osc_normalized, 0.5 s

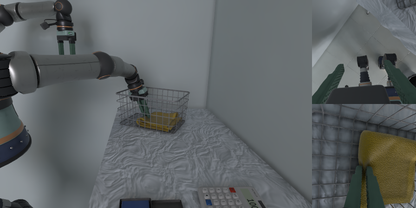R 657 -142 31, 28 -24 -93, 29 -91 31, 7. L 405 105 272, 0 0 -100, 0 -100 0, 80. Camera -75 -805 361, 74 62 -26, 65 -76 3

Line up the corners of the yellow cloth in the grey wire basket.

[-0.002, 0.002, 0.001, 0.000, 0.000, 0.000, 0.24, 0.000, 0.000, 0.000, 0.000, 0.000, 0.000, -1.00]
